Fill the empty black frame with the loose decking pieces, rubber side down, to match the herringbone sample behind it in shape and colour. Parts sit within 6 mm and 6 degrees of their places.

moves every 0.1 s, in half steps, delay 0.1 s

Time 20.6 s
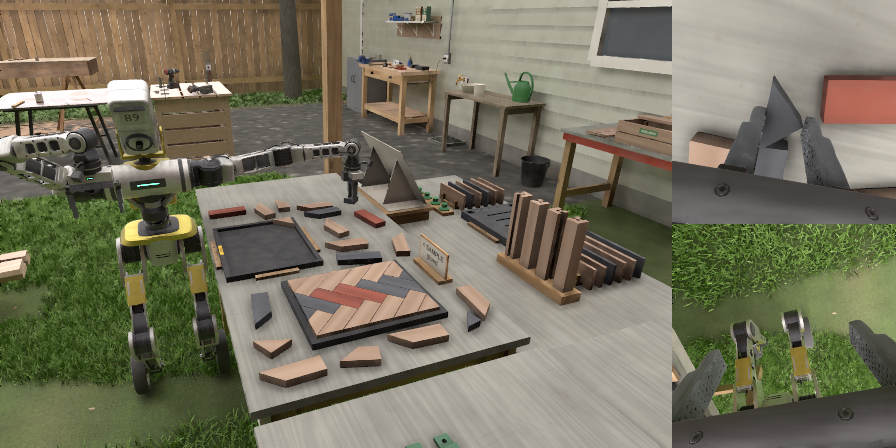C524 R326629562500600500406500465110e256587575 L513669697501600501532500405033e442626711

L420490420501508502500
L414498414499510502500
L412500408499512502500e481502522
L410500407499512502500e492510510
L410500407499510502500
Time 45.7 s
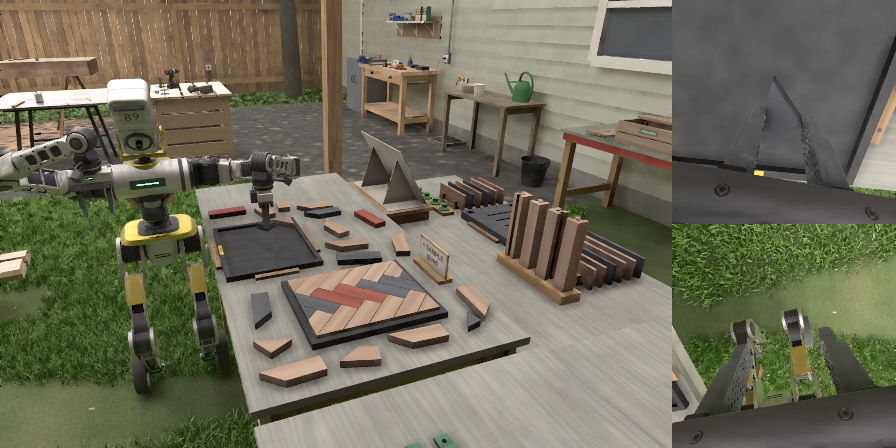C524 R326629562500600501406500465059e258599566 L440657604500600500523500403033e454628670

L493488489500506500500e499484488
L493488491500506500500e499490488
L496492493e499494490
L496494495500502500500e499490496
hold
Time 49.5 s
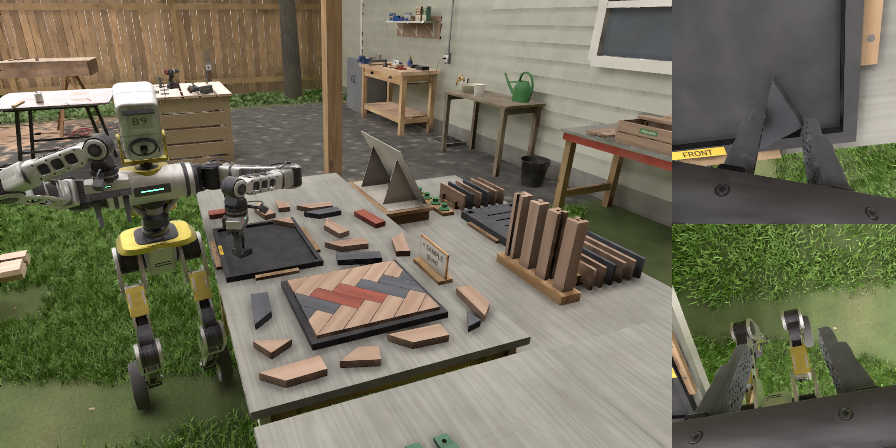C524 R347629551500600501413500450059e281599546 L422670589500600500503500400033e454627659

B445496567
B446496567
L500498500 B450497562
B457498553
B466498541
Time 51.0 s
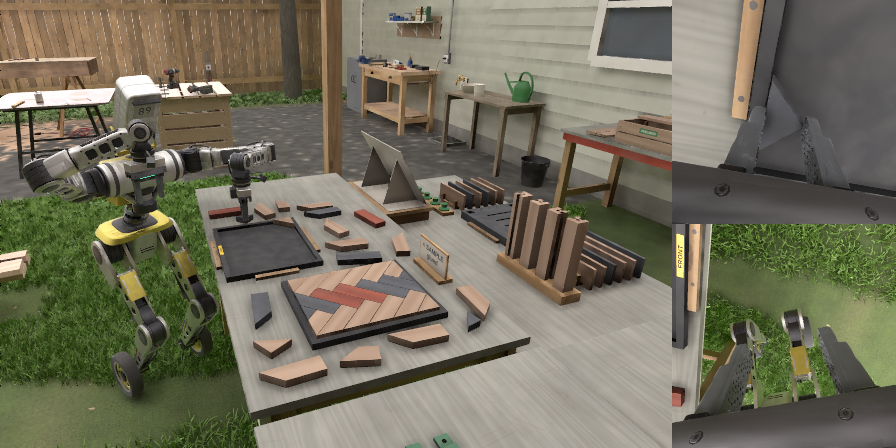C524 R353629590500600500433500426059e292599563 L413672650499600500533500406033e425627720

L500538500
L499532502
L500522506
L499510504
L499504502
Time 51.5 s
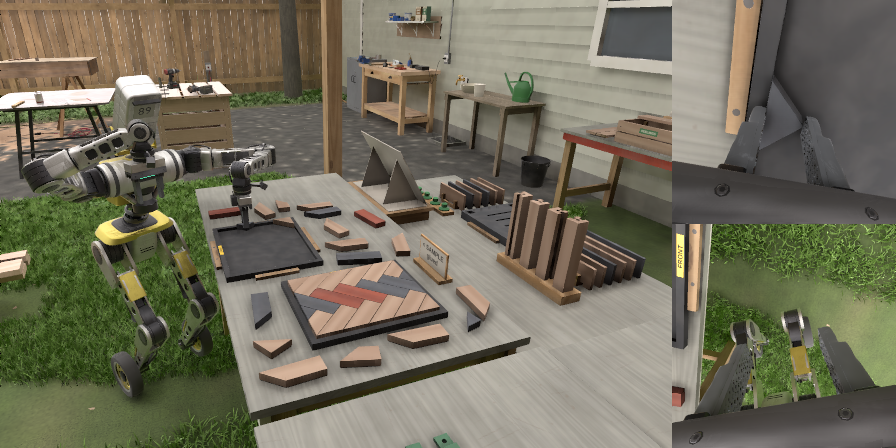C524 R353629590500600500433500426059e292599563 L413679651500600500533500406033e425630722

hold
hold
L499500502502500499510
hold
hold
L500500500
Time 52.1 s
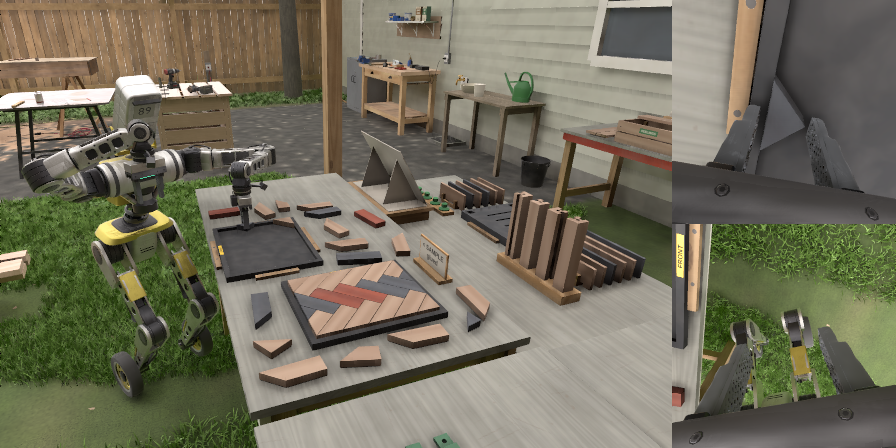C524 R353629590500600500433500426059e292599563 L412679651500600500533500406043e425630722

L500498500
L500486500
L501472502500504500522
L508470514500514500500
L520474534500528500500
L532482562500550500500
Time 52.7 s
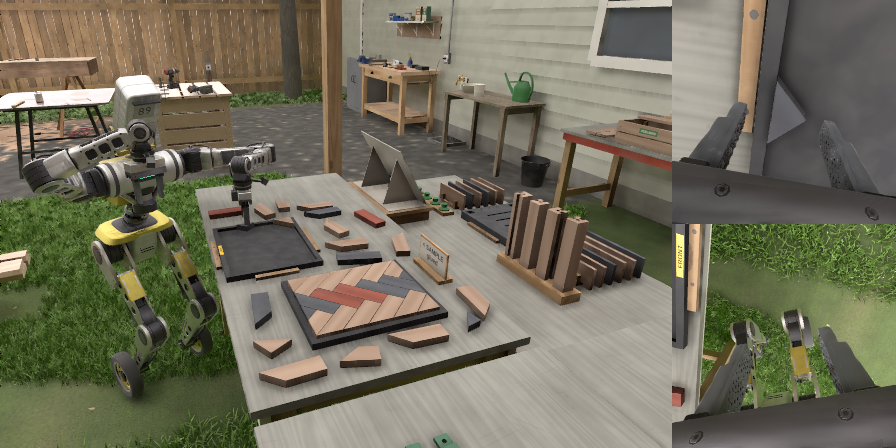C524 R353629590500600500433500426059e292599563 L414673655500600501522501403065e424629725

L542490584500570500500
L548496592500578500500
L549498594500580500500
L549500594500582500500
L549500594500582500500
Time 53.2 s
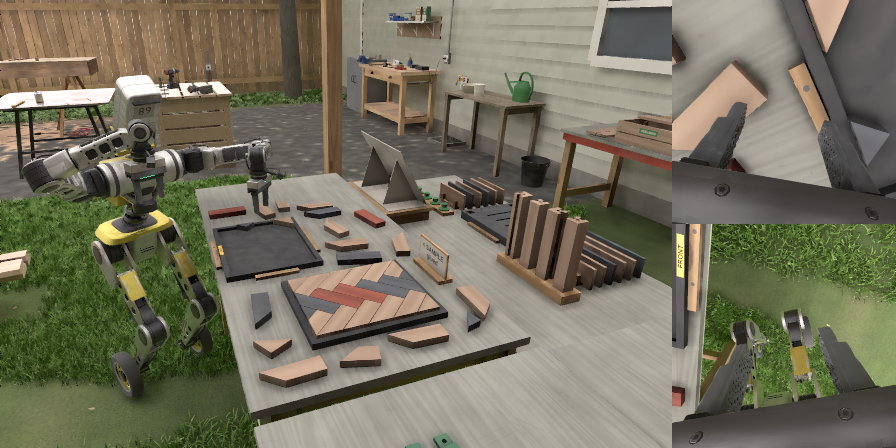C524 R353629590500600500433500426059e292599563 L427671680500600500452500412065e415630749

L549500594502580499500
L548502592502580499500
L544512583500574500500
L538522570500562500500
L526524551502544499500
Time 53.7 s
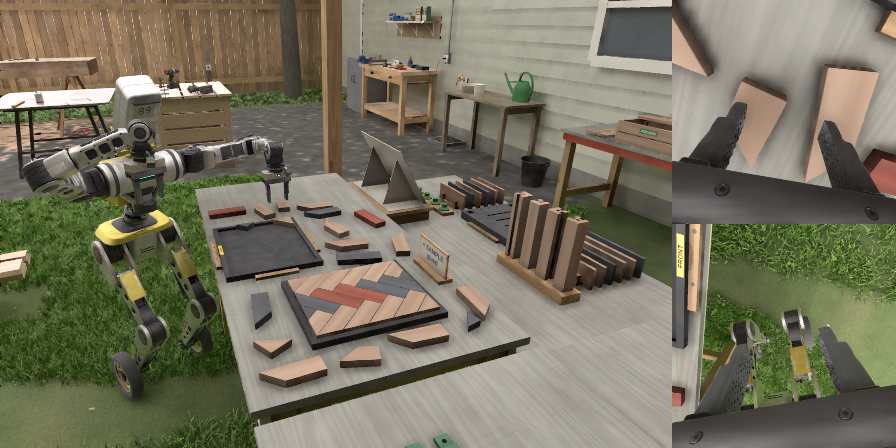C524 R353629590500600500433500426059e292599563 L440674703500600500407500463065e403630764

L515520531500528500500
L508512512499512498500
L503504503
hold
L500500500500500500500
hold
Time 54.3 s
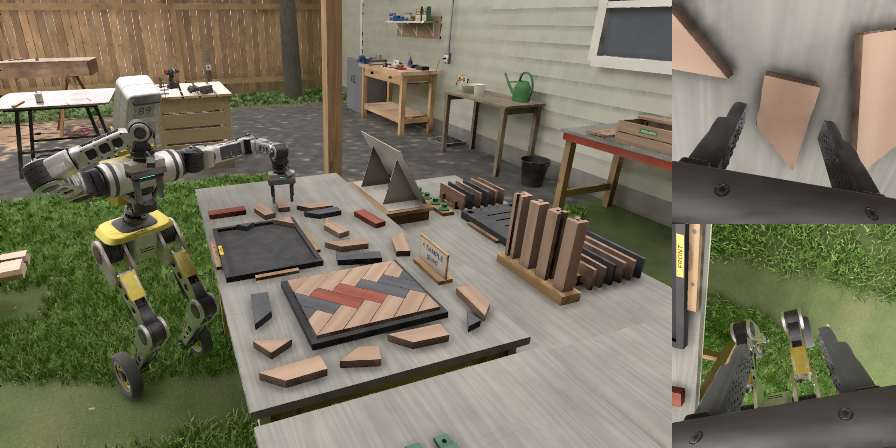C524 R353629590500600500433500426059e292599563 L442677707501600500403501475065e401630766

L500502500
L499516498
L499528498
L498520501501498502500
L500506500501498502460
L500500500500500500460
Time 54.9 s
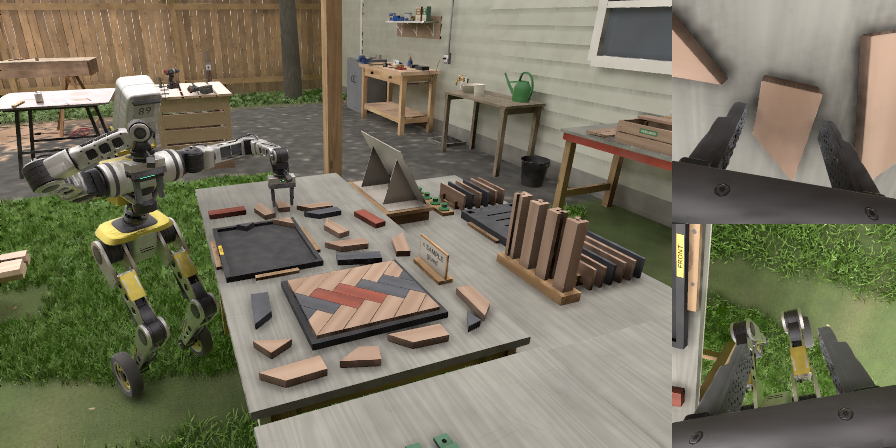C524 R353629590500600500433500426059e292599563 L442681707500600500403500474065e401631766

L500500500500502500460
L500500500500500500490
L500496500500500500490
L500478500500500500490
L499458496
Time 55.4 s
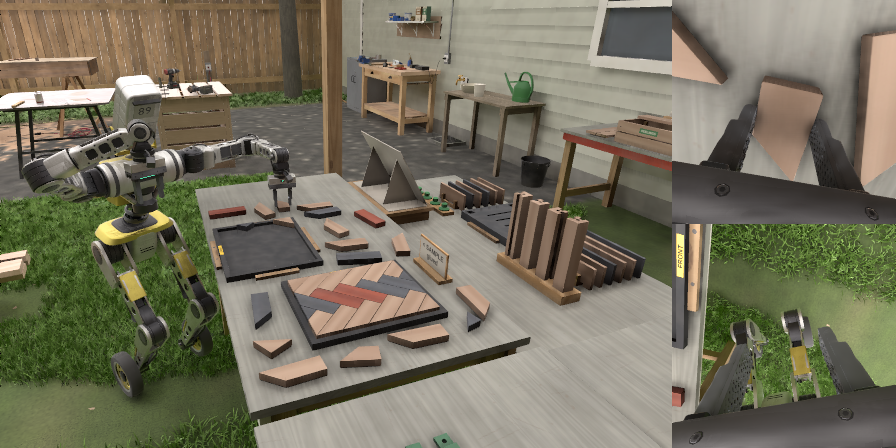C524 R353629590500600500433500426059e292599563 L442680707500600500403500475048e401630766

L488448480500492500500
L477450461502484499500
L462464430503474497500
L449478404503464497500e551494443
Re500496500 L440490394503458497500e556490426
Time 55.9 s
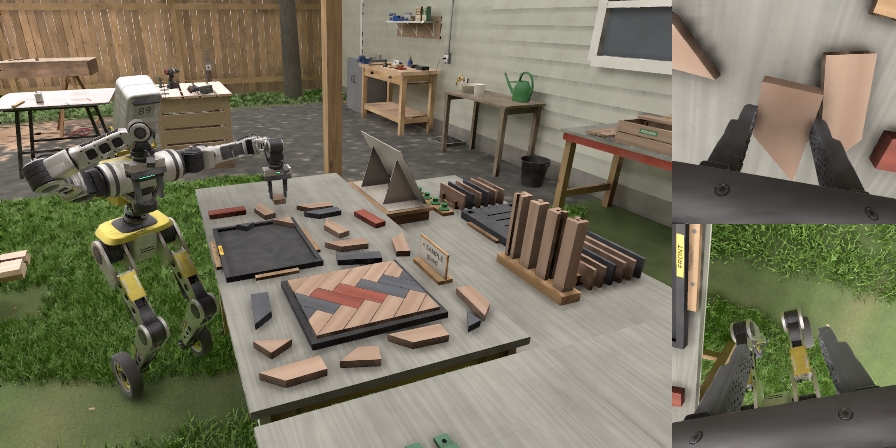C524 R353629591500600500433500426059e291599563 L435668696501600502408502460048e410630757

L439496392503458497500e555490414
L439500392503458497500e554492402
L439498392503456497500e548490389
L439500392503456497500e539486386
L440502394501458496500e528488382
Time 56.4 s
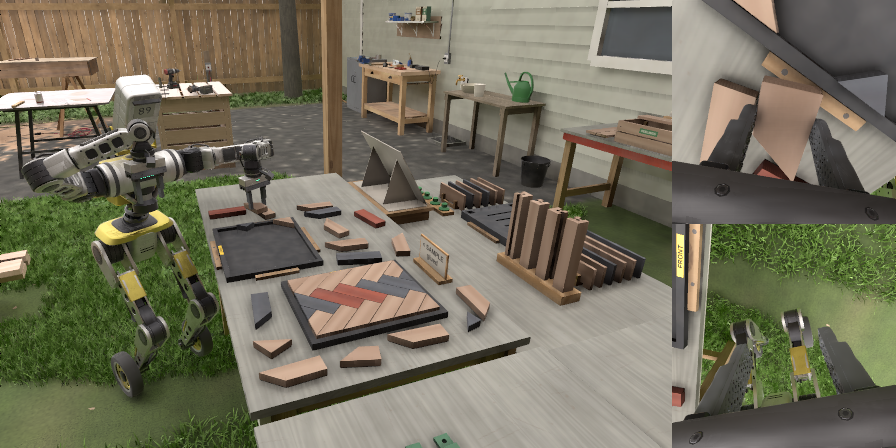C524 R353629590500600500433500426059e291599563 L418667666503600507432507427048e423627729

L444506403501462496500e515482390
L452512418501468496500e505476405
L468512443501476498500e500486432
L482510465499486498500e498494463
L492508486e498498484
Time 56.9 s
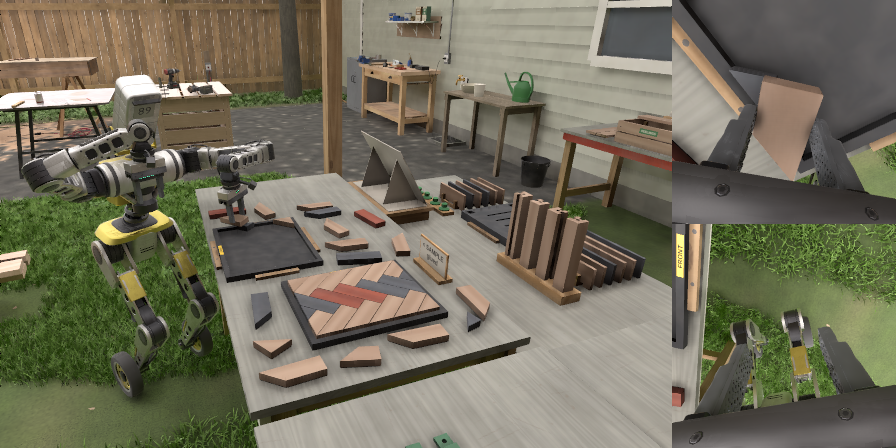C524 R353629590500600500433500426059e291599563 L406670644504599510456511411048e425623707

L497500497500498500500e500504494
L500498500e502504499
Le501500502
hold
hold
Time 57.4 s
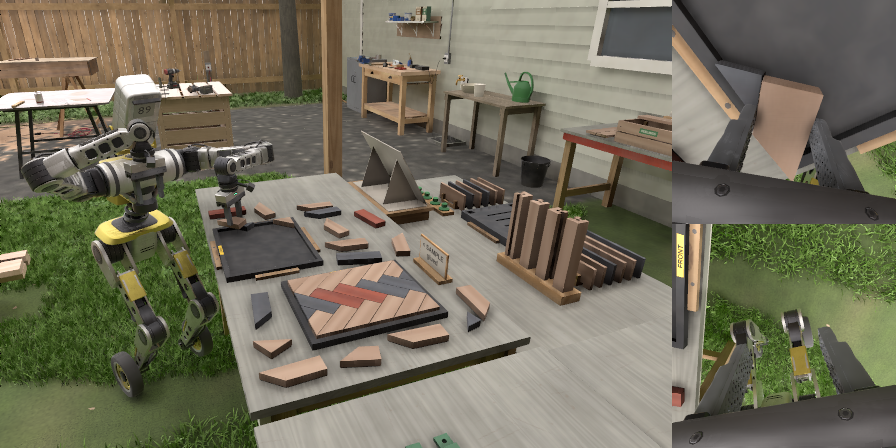C524 R353629590500600500433500426059e291599563 L405671643504599510457511410048e425623706

hold
hold
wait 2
L501500498
hold
L500498500
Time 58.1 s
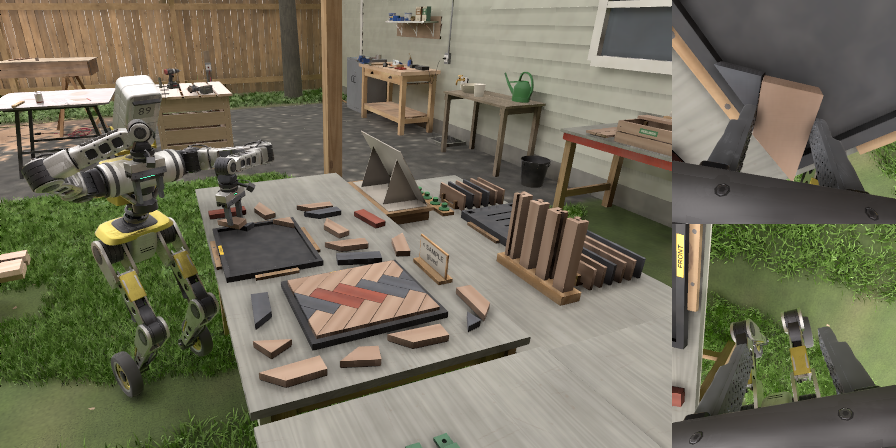C524 R353629590500600500433500426059e291599563 L405670643504599510457511410048e425623706

hold
L498500501
L498504501
L499514502498500501500
L501530502
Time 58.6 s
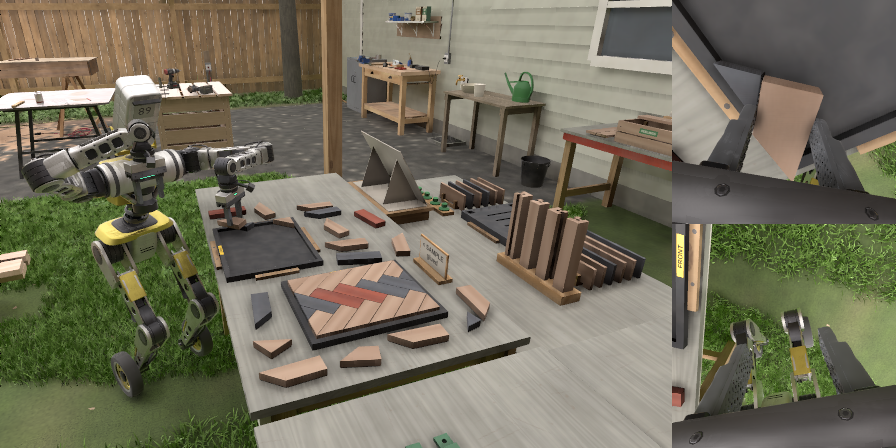C524 R353629590500600500433500426059e291599563 L405672643504599509457510410048e425624706

L499534502
L495528505
L494518508
hold
hold
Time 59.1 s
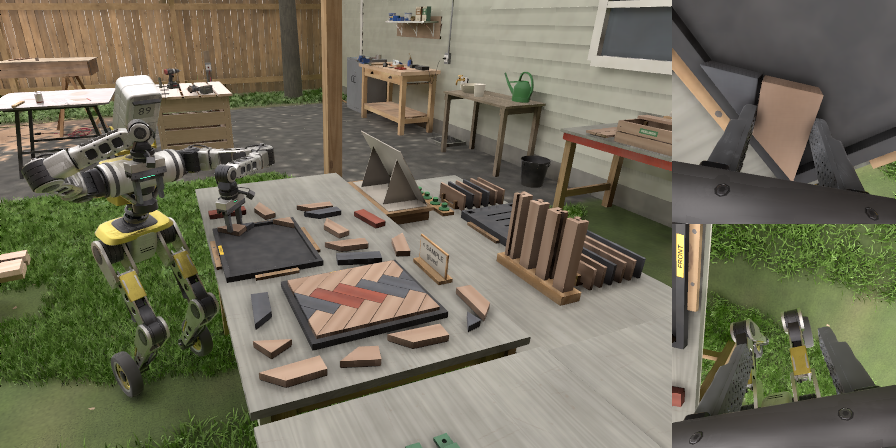C524 R353629590500600500433500426059e291599563 L404678644504600509457510410048e425627707

hold
L500500500500500500510
L500500500500500500509
hold
hold
L500492500
